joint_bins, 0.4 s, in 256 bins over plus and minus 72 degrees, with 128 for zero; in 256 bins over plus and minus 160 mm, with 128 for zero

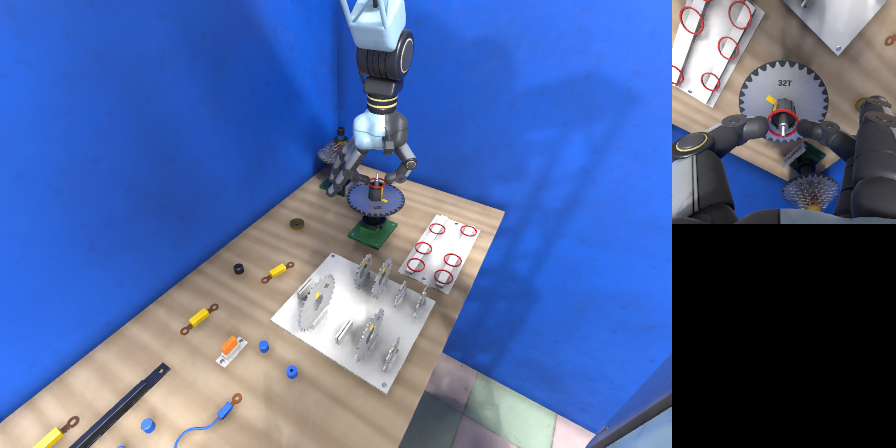R joints -13 72 -34 97 -113 -35 59, 697 -138 149, -1 0 -100, 51 86 -1, 32, tips 0 -30 158, 30 106 172, 0 25 160, -30 100 174. Torso joints 857. Camera 184 282 597, 64 -39 -66, -53 -85 -1

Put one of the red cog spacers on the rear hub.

129 128 130 128 130 129 126 29 128 128 128 128 128 128 128 128 128 128 128 128 128
